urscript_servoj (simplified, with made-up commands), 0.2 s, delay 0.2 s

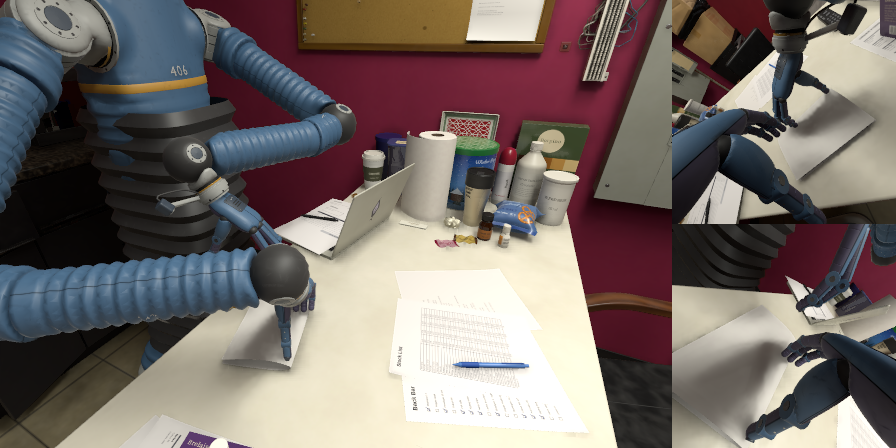R joints 24 51 -36 100 91 -82 -78, 572 -334 33, 0 1 -100, -27 96 1, 110, tips 15 -18 142, 23 107 142, 6 108 142, -11 109 137. L joints 64 -3 -95 106 -145 110 -64, 429 -286 126, -9 -2 -100, -97 -22 9, 116, tips 15 27 139, 23 -110 142, 6 -111 142, -11 -111 138. Torso joints 463. Camera 835 -777 539, -32 83 -47, 94 35 -1
right: servoj([0.4214, 0.8856, -0.6214, 1.7466, 1.5818, -1.4337, -1.3576])
right: rq_move(13)
right: set_thumb([0.015, -0.018, 0.142])
right: set_index([0.023, 0.107, 0.142])
right: set_middle([0.006, 0.108, 0.142])
right: set_ring([-0.011, 0.109, 0.137])
left: servoj([1.1119, -0.0595, -1.6535, 1.8450, -2.5270, 1.9116, -1.1195])
left: rq_move(0)
left: set_thumb([0.015, 0.027, 0.139])
left: set_index([0.023, -0.110, 0.142])
left: set_middle([0.006, -0.111, 0.142])
left: set_ring([-0.011, -0.111, 0.138])
set_torso([0.463])

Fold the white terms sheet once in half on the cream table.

right: servoj([0.4182, 0.8743, -0.6491, 1.7064, 1.5700, -1.4058, -1.3927])
right: rq_move(14)
right: set_thumb([0.015, -0.017, 0.142])
right: set_middle([0.006, 0.107, 0.142])
right: set_ring([-0.010, 0.109, 0.137])
left: servoj([1.1113, -0.0597, -1.6543, 1.8426, -2.5274, 1.9096, -1.1204])
left: set_thumb([0.015, 0.028, 0.138])
left: set_index([0.023, -0.111, 0.142])
left: set_ring([-0.011, -0.111, 0.137])
